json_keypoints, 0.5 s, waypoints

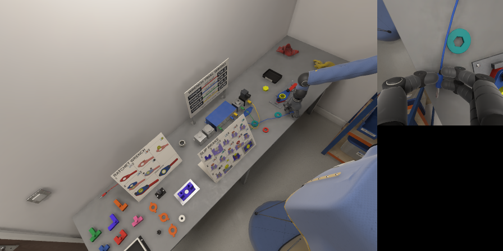R 653 -441 829, 1 -1 -100, 99 -15 1, 4, tips 0 -15 158, 15 11 160, -15 13 160. Base. Camera 139 513 2245, 51 -14 -85, -47 -87 -14
{"arm": {"points": [652.1, -439.8, 949.0, 640.9, -439.7, 828.9, 664.7, -443.2, 829.1], "thumb": [0.0, -14.8, 157.8], "index": [15.2, 10.8, 159.6], "middle": [-15.2, 12.7, 159.7]}, "base": [0.0, 0.0, 0.000]}

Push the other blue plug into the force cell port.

{"arm": {"points": [656.2, -432.5, 970.9, 646.8, -432.7, 850.9, 666.6, -435.3, 851.0], "thumb": [0.0, 1.4, 147.4], "index": [15.2, -3.0, 152.1], "middle": [-15.2, -2.2, 151.2]}}
